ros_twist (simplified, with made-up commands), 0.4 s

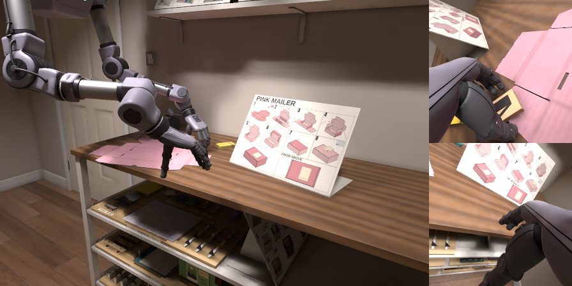R 500 -314 911, 9 5 -99, 86 50 10, 96, tips 15 -12 123, 26 105 124, 5 106 125, -16 106 122, -40 102 103. L 476 186 823, 0 0 -100, -77 64 0, 62, tips 15 -8 124, 24 -85 125, 5 -85 125, -14 -86 122, -35 -82 111. Base. Camera 622 -1068 1217, -5 96 -29, 100 5 2

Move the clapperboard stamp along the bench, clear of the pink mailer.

right_twist: {linear: {x: 0.000, y: 0.000, z: 0.000}, angular: {x: 0.00, y: 0.00, z: 0.00}}
right_gripper: {position: 0.096}
right_thumb: {thumb_x: 0.000, thumb_y: 0.000, thumb_z: 0.000}
right_index: {index_x: 0.000, index_y: 0.000, index_z: 0.000}
right_middle: {middle_x: 0.000, middle_y: 0.000, middle_z: 0.000}
right_ring: {ring_x: 0.000, ring_y: 0.000, ring_z: 0.000}
right_little: {little_x: 0.000, little_y: 0.000, little_z: 0.000}
left_twist: {linear: {x: 0.000, y: 0.000, z: 0.000}, angular: {x: 0.00, y: 0.00, z: 0.00}}
left_gripper: {position: 0.051}
left_thumb: {thumb_x: 0.000, thumb_y: -0.015, thumb_z: 0.000}
left_index: {index_x: 0.000, index_y: 0.013, index_z: 0.000}
left_middle: {middle_x: 0.000, middle_y: 0.013, middle_z: 0.000}
left_ring: {ring_x: 0.001, ring_y: 0.011, ring_z: 0.000}
left_little: {little_x: 0.001, little_y: 0.004, little_z: -0.002}
cmd_vel: {linear: {x: 0.000, y: 0.000}, angular: {z: 0.000}}
